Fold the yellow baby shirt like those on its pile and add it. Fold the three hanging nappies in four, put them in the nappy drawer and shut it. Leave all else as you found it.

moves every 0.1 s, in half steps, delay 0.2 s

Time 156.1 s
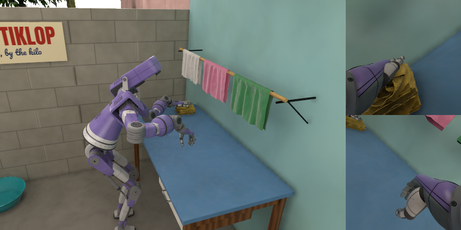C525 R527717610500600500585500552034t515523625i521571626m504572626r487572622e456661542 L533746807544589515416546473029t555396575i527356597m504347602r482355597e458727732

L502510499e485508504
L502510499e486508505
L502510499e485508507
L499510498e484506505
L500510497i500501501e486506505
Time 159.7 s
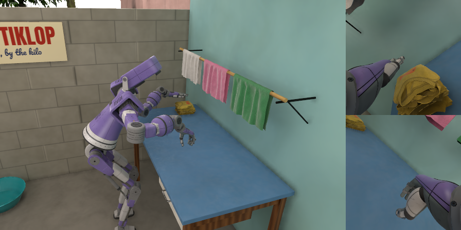C525 R527717610500600500585500552034t515523625i521571626m504572626r487572622e456661542 L520726820542590512413544476030t555396575i527356597m504346601r482355598e440723756

L477478503496506505500
L486486501497504502500
L493492501498504501500
hold
hold
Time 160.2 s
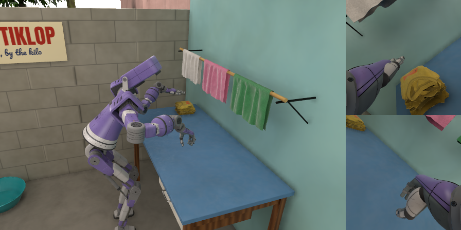C525 R527717610500600500585500552034t515523625i521571626m504572626r487572622e456661542 L514720820539592508411540480030t555396575i527356597m504346601r482355598e438721761

hold
Lt503502501i500502502
Lt519519511i498510510m500504504r501502502
Lt521547530i496521519m500518515r502510510
Lt499575543i495529521m500533520r503518515
Lt455588538i497527516m500540515r504524517
